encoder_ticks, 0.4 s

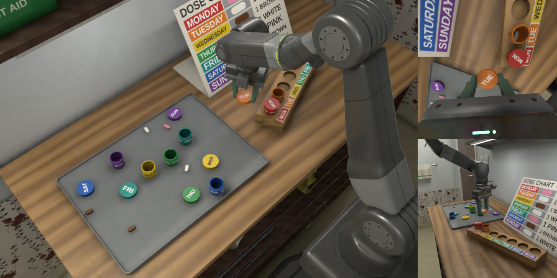R joints 1 39 81 1 59 -117, 577 -72 950, 1 1 -100, -90 -43 -1, 46. Torso joints 451. Base. Camera 45 540 1856, 44 -39 -81, -68 -74 -2
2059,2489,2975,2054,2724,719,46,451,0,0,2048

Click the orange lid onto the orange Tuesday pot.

2169,2483,2992,2046,2714,666,36,451,0,0,2048
